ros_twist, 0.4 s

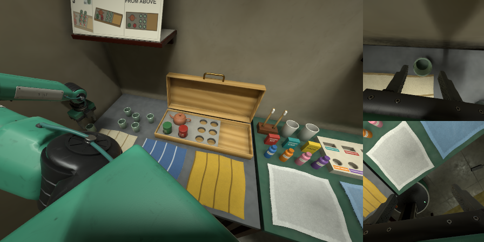R 512 -300 306, 0 0 -100, 0 -100 0, 110. L 145 782 81, -9 21 -97, 94 34 -1, 61. Base. Head 43 46. Camera 110 55 629, 51 47 -72, 68 -73 0

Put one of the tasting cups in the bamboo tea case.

right_twist: {linear: {x: 0.000, y: 0.000, z: 0.000}, angular: {x: 0.00, y: 0.00, z: 0.00}}
right_gripper: {position: 0.110}
left_twist: {linear: {x: -0.002, y: 0.005, z: 0.000}, angular: {x: 0.00, y: 0.00, z: 0.00}}
left_gripper: {position: 0.061}
cmd_vel: {linear: {x: 0.000, y: 0.000}, angular: {z: 0.000}}
head: {pan: 0.00, tilt: 0.00}
